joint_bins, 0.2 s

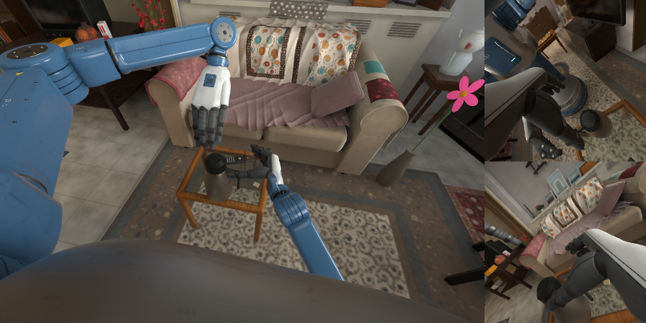R joints 1 12 -37 122 -5 -40 94, 617 118 301, 33 89 -31, 94 -35 0, 136, tips 21 -16 175, 30 149 177, 6 149 178, -18 150 173, -40 147 146. L joints 90 40 -89 91 119 -114 -125, 636 247 432, 1 0 -100, 100 -3 1, 136, tips 21 15 175, 30 -149 177, 6 -149 178, -18 -150 173, -40 -147 146. Torso joints 217. Camera 132 18 882, 63 14 -76, 22 -98 0

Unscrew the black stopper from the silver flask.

128 128 128 128 128 128 128 255 128 128 128 128 128 128 128 128 128 128 128 128 128 128 128 129 128 128 128 128 128 128 255 128 128 128 128 128 128 128 128 128 128 128 128 128 128 128 114
